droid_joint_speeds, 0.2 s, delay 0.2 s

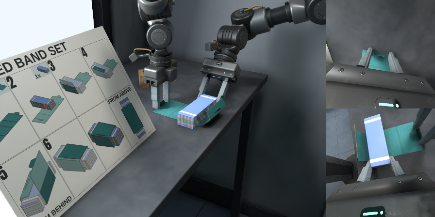R joints 14 10 -30 69 -67 -30 -8, 368 -20 28, -9 65 -75, 99 13 0, 49. L joints 59 -1 -114 50 -53 -10 -26, 485 66 16, 0 0 -100, 15 -99 0, 46. Torso joints 883. Base. Camera -138 764 467, 59 -67 -45, -75 -66 0

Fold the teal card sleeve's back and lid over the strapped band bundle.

[0.00, 0.00, 0.00, 0.00, 0.00, 0.00, 0.00, 0.67, 0.00, -0.02, 0.00, -0.04, 0.00, 0.02, -0.01, 0.76, 0.000, 0.000, 0.000, 0.00]
